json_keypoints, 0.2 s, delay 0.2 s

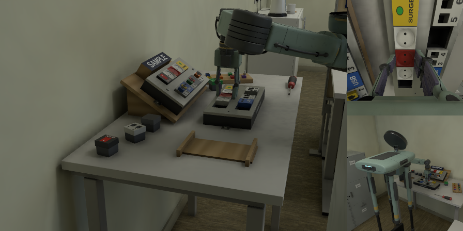R 571 -144 63, 1 0 -100, -99 14 -1, 44. Base. Camera 495 1167 464, 18 -92 -35, -98 -19 -1
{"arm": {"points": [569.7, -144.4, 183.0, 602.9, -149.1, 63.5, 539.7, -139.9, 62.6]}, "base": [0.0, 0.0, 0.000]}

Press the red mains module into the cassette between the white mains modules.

{"arm": {"points": [571.1, -144.2, 185.5, 597.2, -148.2, 65.6, 545.3, -140.7, 65.5]}, "base": [-0.1, 0.0, 0.000]}
